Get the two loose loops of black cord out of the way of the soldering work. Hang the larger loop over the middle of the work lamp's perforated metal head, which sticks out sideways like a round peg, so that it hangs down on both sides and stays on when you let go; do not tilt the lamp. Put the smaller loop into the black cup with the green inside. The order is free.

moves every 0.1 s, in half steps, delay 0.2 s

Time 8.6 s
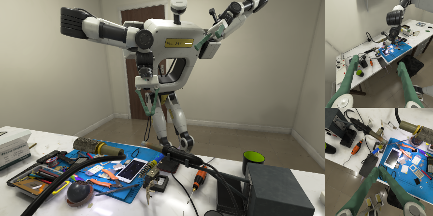C518 R486556414508589455402500483000e417463434 L559480473442550435445536576124e664413561

R394502471500530500500e424514555
R390512476502530501500e428522556
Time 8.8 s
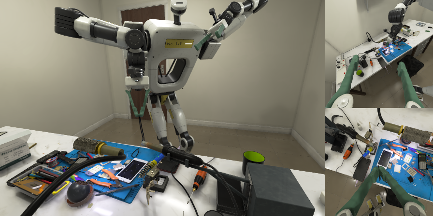C518 R472555410502589454400500495000e403461443 L559479473442549435445536576124e664412561

R393500473497528501500
R393502473497528501500
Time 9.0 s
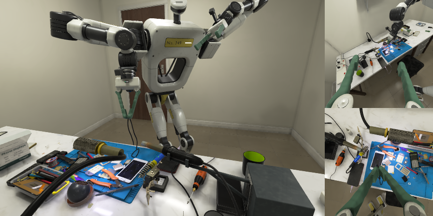C518 R462557408498589455400500504000e399462446 L559480473442550435445536576124e664413561

R392504474497528501500
R393504473497528501500
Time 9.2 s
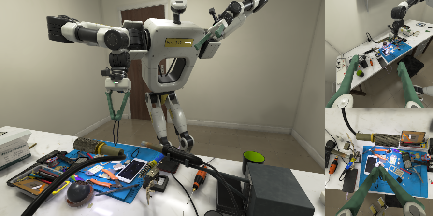C518 R448557405492589455401500517000e388466456 L559480473442550435445536576124e664413561

R398502470499528502500
R413502465500524500500
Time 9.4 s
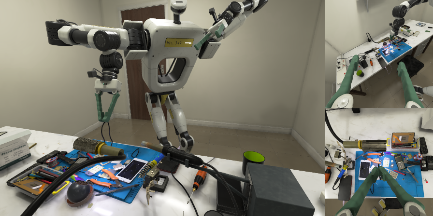C518 R437557402487589455404500527000e383468462 L559480473442550435445536576124e664413561

R431502455498516499500
R454504446497510501500
